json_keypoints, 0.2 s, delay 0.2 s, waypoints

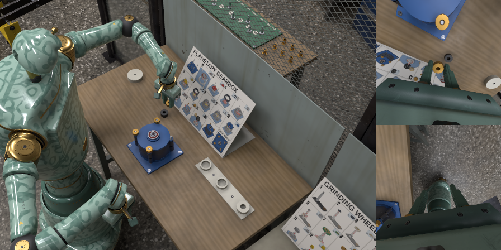R 369 -341 174, 1 0 -100, -50 -87 -1, 55. L 472 231 144, -1 1 -100, -80 60 1, 26. Base. Camera 638 -918 1511, -4 60 -80, 100 7 0
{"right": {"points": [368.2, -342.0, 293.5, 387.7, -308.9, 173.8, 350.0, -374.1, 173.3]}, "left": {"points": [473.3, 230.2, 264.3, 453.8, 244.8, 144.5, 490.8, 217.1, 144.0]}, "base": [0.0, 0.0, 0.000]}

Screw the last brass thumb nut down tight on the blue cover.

{"right": {"points": [368.5, -342.0, 292.8, 387.6, -309.0, 172.9, 349.8, -374.3, 172.7]}, "left": {"points": [486.1, 132.3, 276.0, 471.9, 142.3, 156.1, 500.0, 123.6, 155.9]}, "base": [0.0, 0.3, -0.001]}
